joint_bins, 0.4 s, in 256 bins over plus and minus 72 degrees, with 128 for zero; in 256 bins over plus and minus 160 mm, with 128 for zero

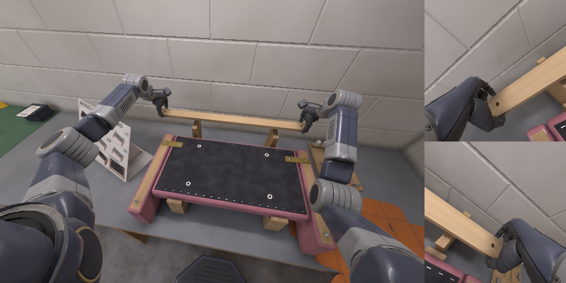R joints 15 59 -4 52 11 -74 -11, 706 -310 244, 0 0 -100, 100 0 0, 27, tips 14 18 124, 15 74 125, 7 45 63, -10 42 56, -22 42 51. L joints 38 77 -71 44 65 -56 3, 714 355 243, 0 1 -100, -100 1 0, 27, tips 15 -18 124, 15 -75 125, 6 -45 63, -10 -42 56, -22 -41 51. Torso joints 700. Base. Camera 115 13 740, 66 10 -75, 16 -99 0

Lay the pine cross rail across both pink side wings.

133 114 129 161 129 109 127 33 128 128 128 128 128 128 128 128 128 128 128 128 128 128 128 148 125 124 166 121 118 145 31 128 128 128 128 128 128 128 128 128 128 128 128 128 128 128 130 128 128 128
